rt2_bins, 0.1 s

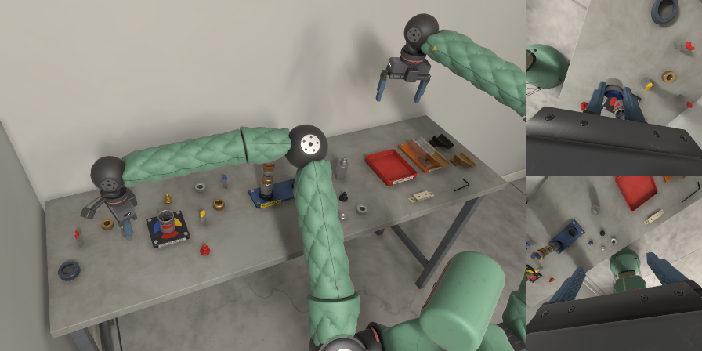R 696 30 457, 0 0 -100, 0 -100 0, 110. L 385 830 186, -1 -1 -100, 79 61 -1, 31. Base. Camera -327 516 1078, 72 -7 -69, -3 -100 7

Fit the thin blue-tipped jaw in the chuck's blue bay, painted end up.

0 128 128 128 128 128 128 0 148 119 129 128 127 100 207 128 128 128
